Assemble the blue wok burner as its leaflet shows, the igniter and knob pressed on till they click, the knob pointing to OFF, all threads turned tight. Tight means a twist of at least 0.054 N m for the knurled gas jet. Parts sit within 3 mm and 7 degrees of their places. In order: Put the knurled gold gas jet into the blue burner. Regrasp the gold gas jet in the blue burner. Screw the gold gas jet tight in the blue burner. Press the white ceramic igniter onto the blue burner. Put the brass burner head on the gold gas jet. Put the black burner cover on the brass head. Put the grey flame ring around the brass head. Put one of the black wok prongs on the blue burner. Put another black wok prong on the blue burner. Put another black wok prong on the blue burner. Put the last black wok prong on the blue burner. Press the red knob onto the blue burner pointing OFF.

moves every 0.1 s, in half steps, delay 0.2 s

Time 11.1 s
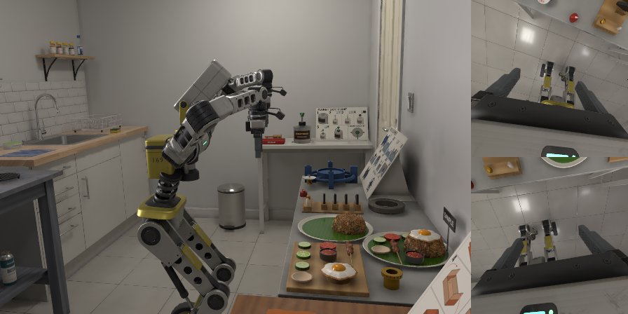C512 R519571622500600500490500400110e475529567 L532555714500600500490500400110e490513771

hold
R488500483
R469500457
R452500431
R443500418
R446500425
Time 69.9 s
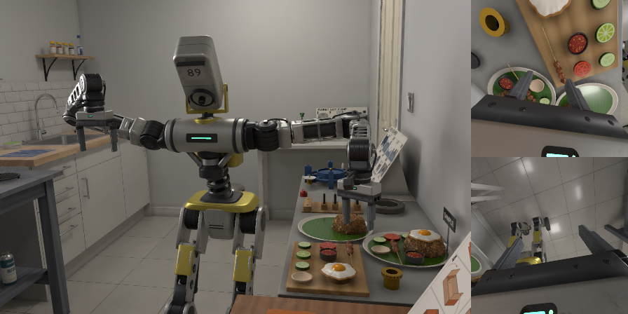C512 R386556581500600500404500528110e349528637 L584608527500600500433500574065e600545597

hold
hold
hold
L509506473
L520512442
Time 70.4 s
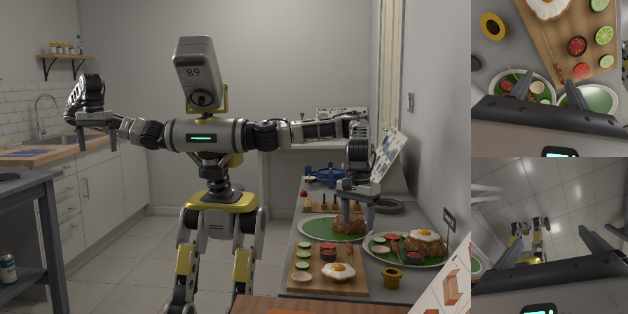C512 R386556582500600500404500529110e349528638 L583608526500600500434500575065e600545596

L525520417500502500500
L532522404
L533522400500502498500
L532522404500502498500
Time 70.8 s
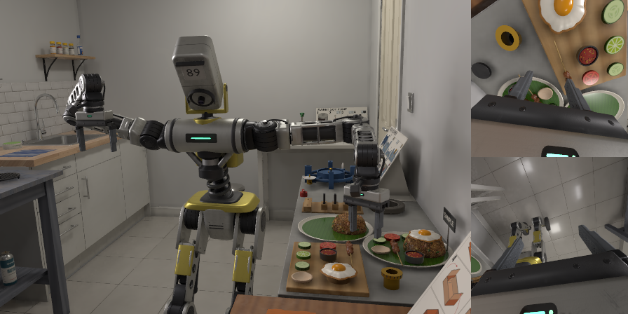C512 R386556582500600500404500529110e349528638 L587610515500600500434500575065e599548586

L526520423
L518518446498502498500
L511514469
L506510483
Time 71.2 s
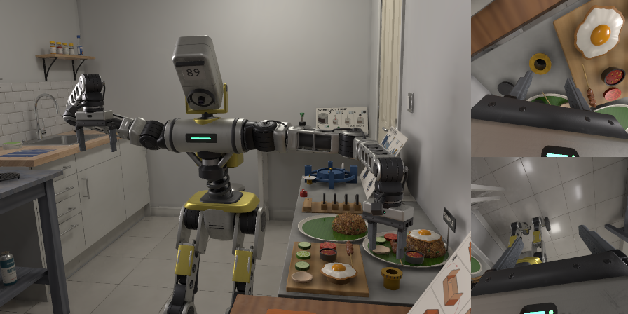C512 R386556582500600500404500529110e349528638 L594615495500600501435499576065e591556567

L503506492
L502504498500500500500
hold
L500502500
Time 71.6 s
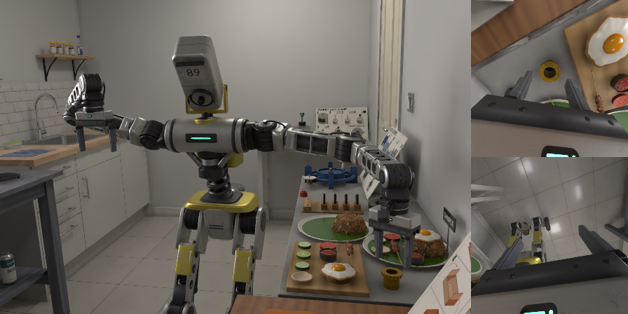C512 R386556582500600500404500529110e349528638 L595617490500600500435500576065e588558562

hold
hold
hold
L498526498500500500508
L498550498
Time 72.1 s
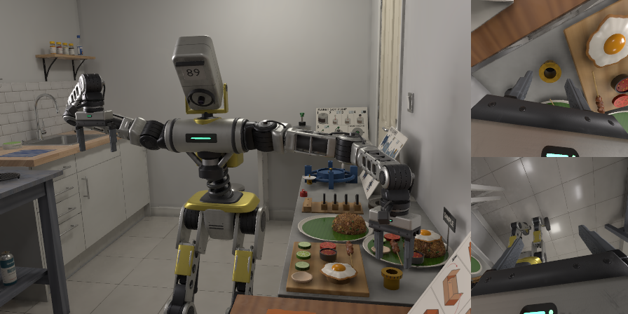C512 R386556582500600500404500529110e349528638 L595618490500600500435500576065e588558562

L498550500
L500534500
L500516500498500500500
hold
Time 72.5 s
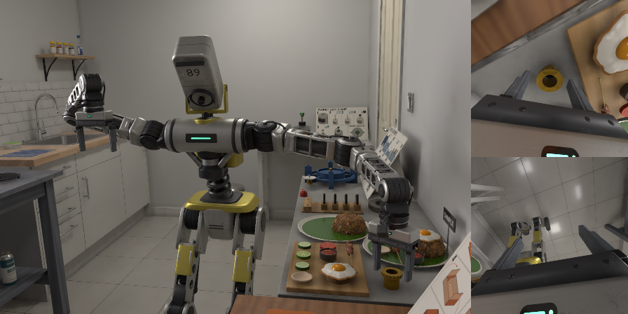C512 R386556582500600500404500529110e349528638 L595627490500600500435500576073e587560561

hold
L500500500
L500500500500500500460
L500500500500500500460
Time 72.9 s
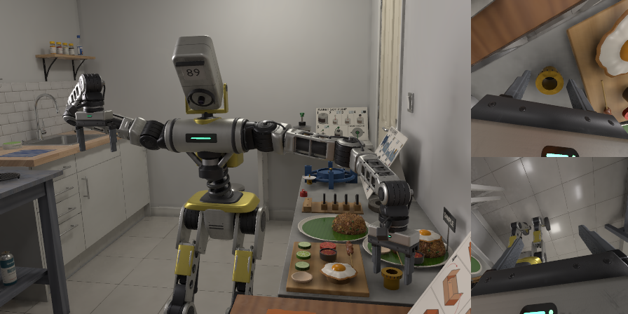C512 R386556582500600500404500529110e349528638 L595628490500600499435500576073e587561561

L500500500500500500460
L500500500500500500490
L500498500500500500490
L500488500500500500490
L500474504
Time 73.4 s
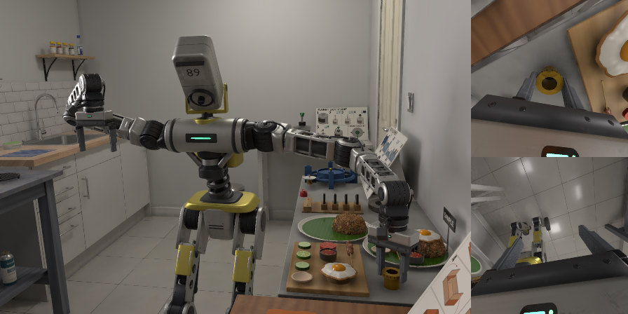C512 R386556582500600500404500529110e349528638 L595628490500600499435501576048e587561561

L498454516
L494436533
L490426555
L488428574
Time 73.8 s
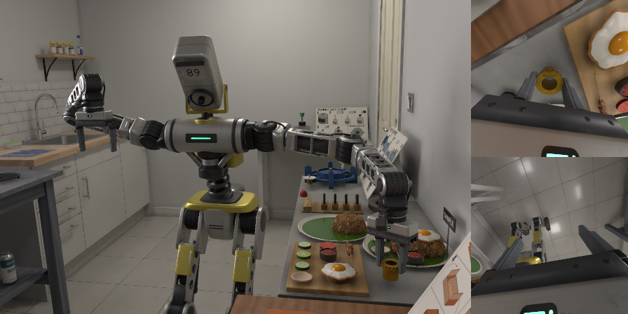C512 R386556582500600500404500529110e349528638 L594621493500600499435501576048e589559564

L487442588502498502500
L484458596
L484472596e524468590
L486478590
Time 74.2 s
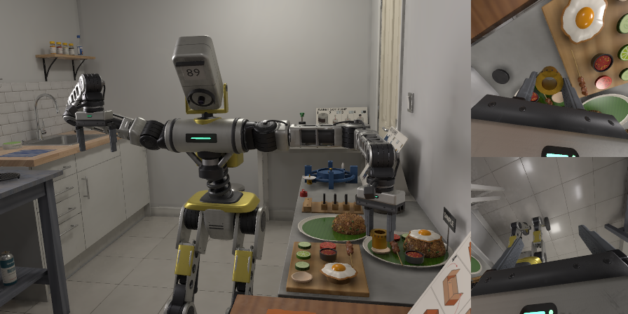C512 R386556582500600500404500529110e349528638 L592608507501600499435501576048e597551579

L488484574502498500500
L492490553
L495494529
L499498508500500502500
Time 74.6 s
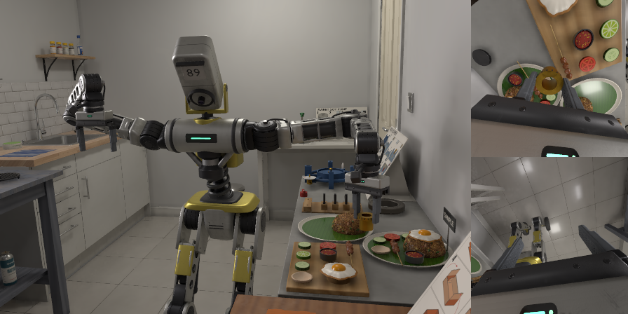C512 R386556582500600500404500529110e349528638 L589602527501600500434501575048e600544597

hold
hold
L498498500
B499500505
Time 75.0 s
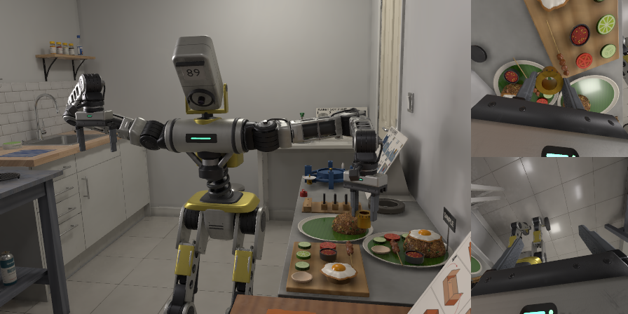C512 R386556582500600500404500529110e349528638 L589602529500600500434500575048e600543601

B497500512
B494500521
L502500502 B492500530
B490500538
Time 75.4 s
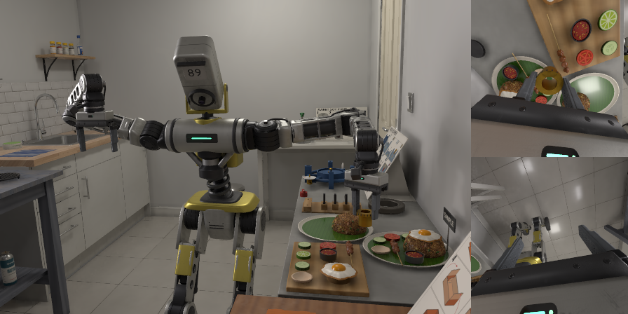C512 R387556580500600500404500527110e349528636 L591602533500600500432500574048e601543603

B488499545
R502500500 L500498502 B486499552
B484499559
B483499564
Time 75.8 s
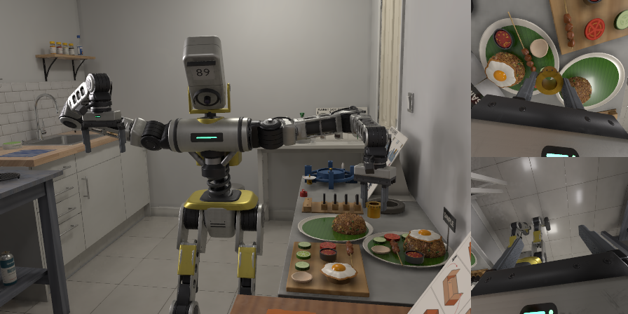C512 R394556575500600500401500517110e351528626 L602602549500600500425500566048e604543621

R500500500 B482499569
L500498502 B480499573
B479499577
B479498579
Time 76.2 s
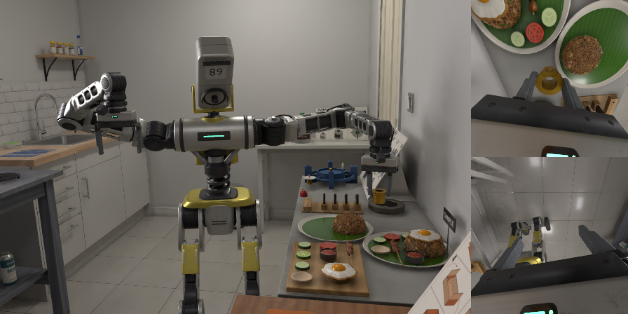C512 R408556567500600500400500497110e356528609 L617602583500600500414500550048e605543654

R500500500 B479498581
R500500498 B479498581
B479499580
B479499579
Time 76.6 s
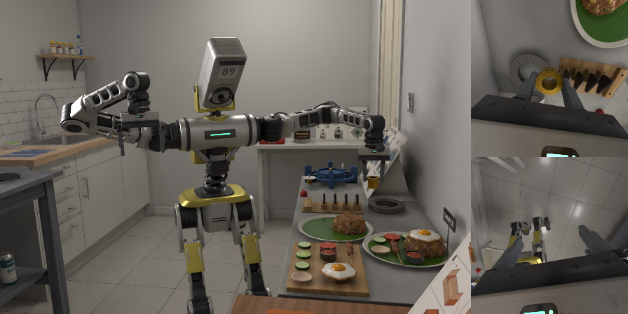C512 R430556561500600500405500470110e367528589 L627602633500600500403500525048e598543694

B480498577
B480498574
B481499569
R498500500 B483499564
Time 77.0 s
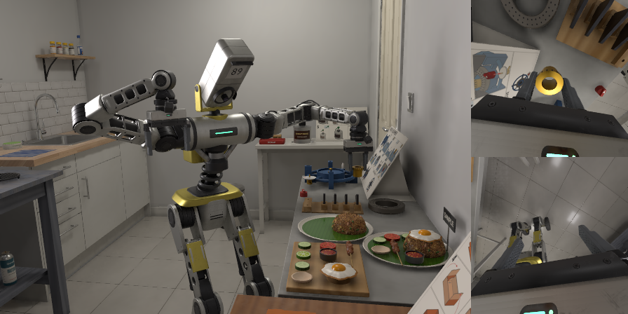C512 R450556561500600500414500448110e382528573 L624602678500600500400500501048e581543730

B485499558
L500498498 B487499552
L500498498 B488500545
B490500537
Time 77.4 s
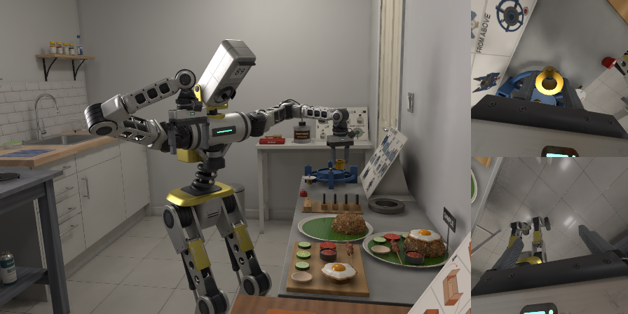C512 R465556565500600500426500433110e397528563 L614602713500600500402500482048e561543757

B492500529
L502498498 B495500521
R498500498 B497500512
L502500496
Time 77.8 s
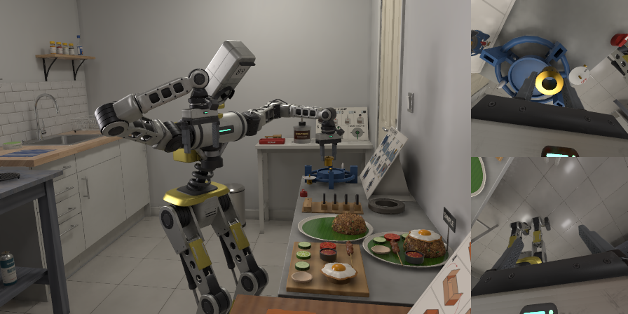C512 R473556568500600500433500425110e407528558 L606602731500600500404500472048e546543770

hold
hold
hold
hold
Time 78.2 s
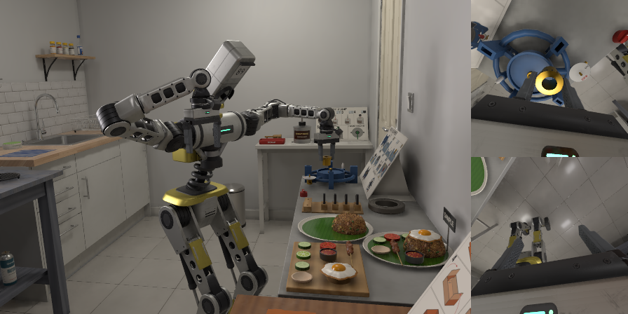C512 R474556568500600500434500424110e408528558 L605602732500600500404500470048e544543772

L517508526500498500500
L532518551
L534528557500496500500
L531532549
L519528530
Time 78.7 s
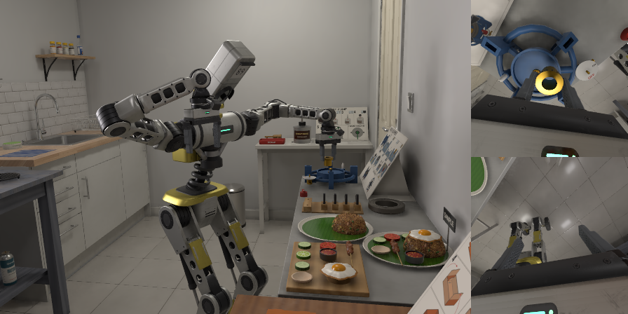C512 R474556568500600500434500424110e408528558 L608604738500600500405500470048e545543772

L507520513
L502510504
L500504500
L500502500
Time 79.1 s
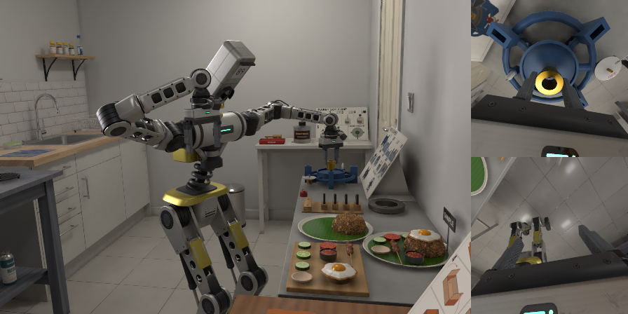C512 R474556568500600500434500424110e408528558 L613611745500600500405500468048e546543771

hold
hold
hold
L500500498
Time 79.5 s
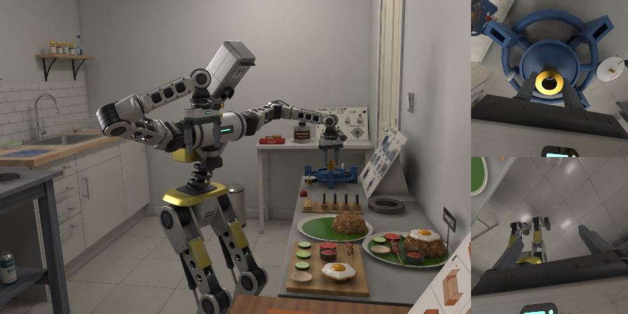C512 R474556568500600500434500424110e408528558 L613612745500600500405500468048e546543771

L500502498500500498500
L498504498
L498506500
L500508500
L500508500
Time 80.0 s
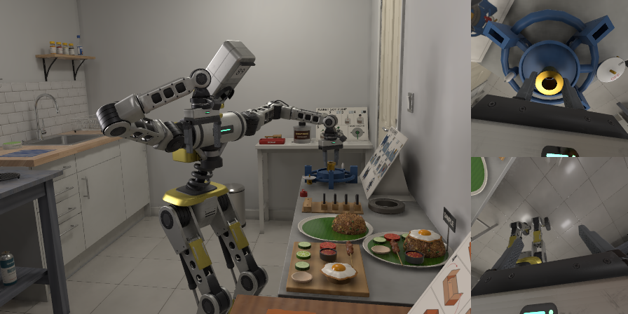C512 R474556568500600500434500424110e408528558 L613612745501600500405501468048e546543771

L500506500
L500506500
L500508500
L500508500
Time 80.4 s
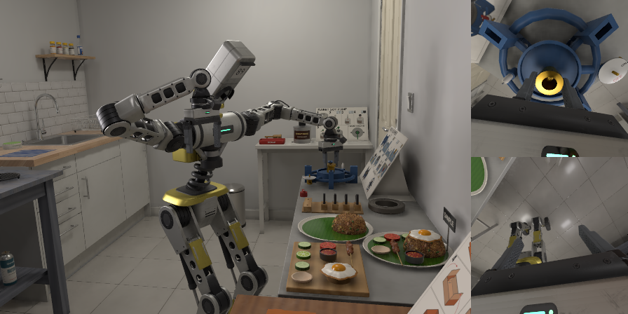C512 R474556568500600500434500424110e408528558 L613614745501600500405501468048e546543771

L500506500
hold
L500500500
hold
hold
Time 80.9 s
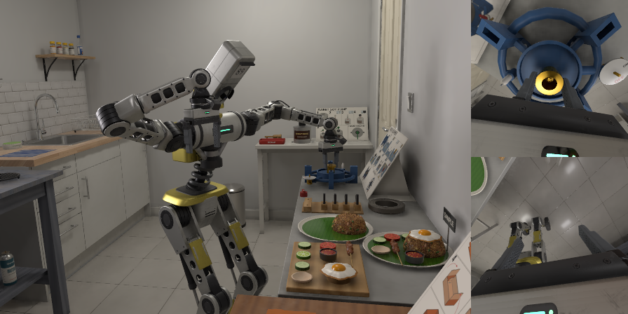C512 R474556568500600500434500424110e408528558 L613615745501600500405501468048e547544771

hold
hold
hold
L500500500500500500526
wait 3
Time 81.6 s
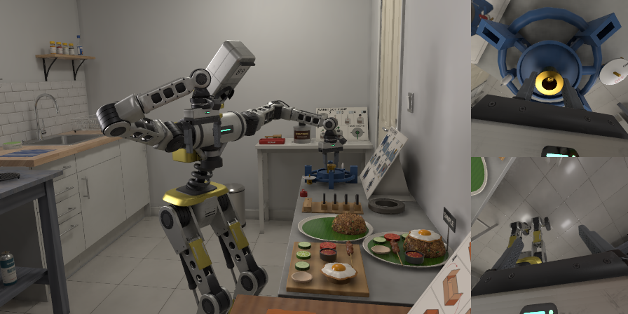C512 R474556568500600500434500424110e408528558 L613615745501600500405501468060e547544771

hold
L500488500
L500468500
L500462500500482500500
L500472500500458500500
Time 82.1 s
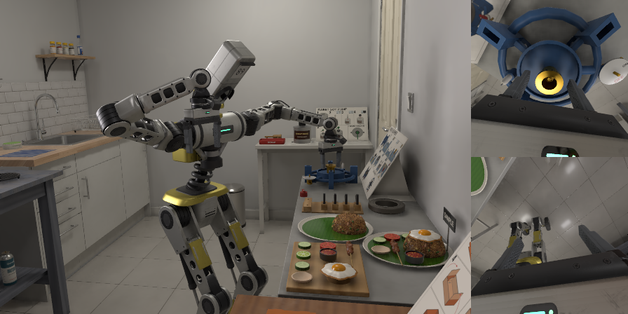C512 R474556568500600500434500424110e408528558 L613614745501600500405501468074e547543771

L502484502500438500500
L502488502500424500500
L500490502500420500500
L500492502498418500500
